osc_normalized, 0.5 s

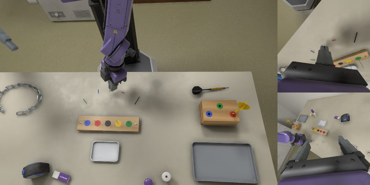R 440 -290 281, 59 50 -64, 42 -86 -29, 94. L 455 -8 40, 14 -24 -96, 86 51 0, 2. Camera 805 107 701, -42 -2 -91, 12 99 -8

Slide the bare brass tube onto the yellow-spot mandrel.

[-0.001, 0.000, 0.000, 0.000, 0.000, 0.000, -1.00, 0.020, 0.009, 0.237, -0.220, 0.038, 0.524, 0.92]
